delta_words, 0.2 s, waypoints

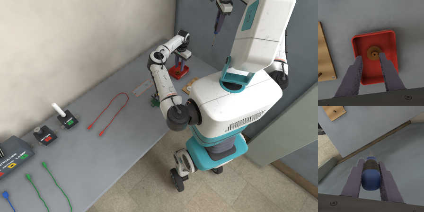R 357 707 1013, 1 100 0, -13 0 99, 29. L 128 936 898, 0 100 1, -71 -1 70, 36. Base. Camera 1006, -1 85 53, 100 2 0

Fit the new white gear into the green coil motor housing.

R right 0 close 29 L right 16 up 19 near 34 tipaway 0 B500500500
